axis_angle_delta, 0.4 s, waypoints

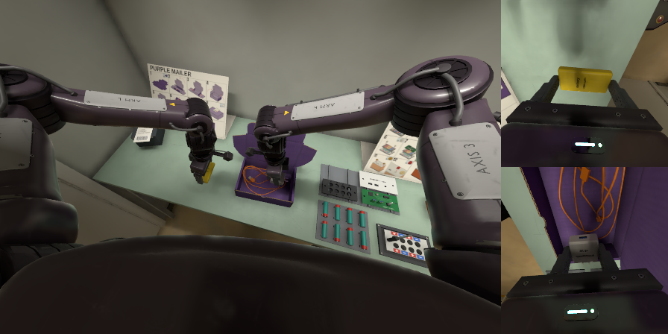R 445 -68 114, -2 -21 -98, 99 -12 1, 47. L 438 221 125, 5 18 -98, -99 13 -2, 91. Base. Head 6 58. Camera 125 8 698, 52 5 -85, 10 -100 0

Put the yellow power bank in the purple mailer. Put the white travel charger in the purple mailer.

right position: 0.2 -0.1 -2.8; rotation: -0.90 0.44 0.01 1.5; gripper: 3.7
left position: 0.0 0.0 0.0; gripper: 8.2
base: 0.0 0.0 0.0
head: -0.1 0.0
